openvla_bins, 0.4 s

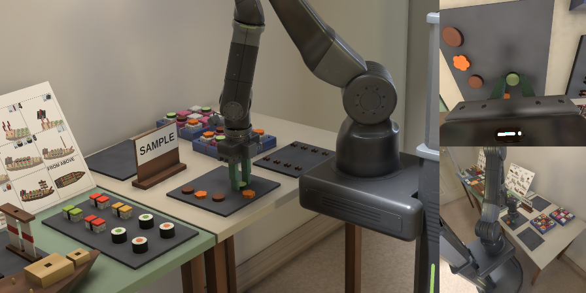R 52 89 1826, 6 92 38, 67 -32 67, 31. Base. Camera 800, -6 -92 -38

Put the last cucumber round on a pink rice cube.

128 123 127 128 128 128 66 128 128 128
